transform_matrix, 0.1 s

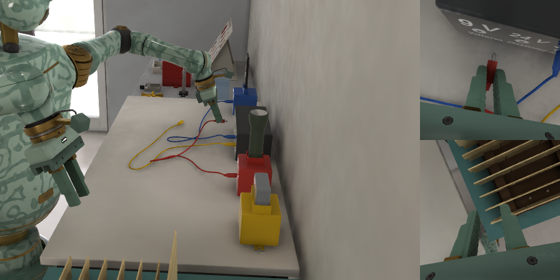R 454 -258 214, 38 6 -92, 16 -99 1, 27. L 425 586 66, 36 12 -93, 35 -94 1, 11. Base. Camera 950 -910 683, -32 86 -40, 93 36 4
right matrix: 0.912 0.162 0.377 0.454 0.152 -0.987 0.056 -0.258 0.381 0.006 -0.925 0.214; gripper: 0.027
left matrix: 0.868 0.345 0.357 0.425 0.323 -0.938 0.121 0.586 0.377 0.010 -0.926 0.066; gripper: 0.011
base: 0.000 0.000 0.000

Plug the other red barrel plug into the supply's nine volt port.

right matrix: 0.912 0.162 0.376 0.454 0.152 -0.987 0.057 -0.258 0.381 0.005 -0.925 0.214
left matrix: 0.867 0.346 0.360 0.426 0.323 -0.938 0.124 0.607 0.381 0.009 -0.925 0.054; gripper: 0.000
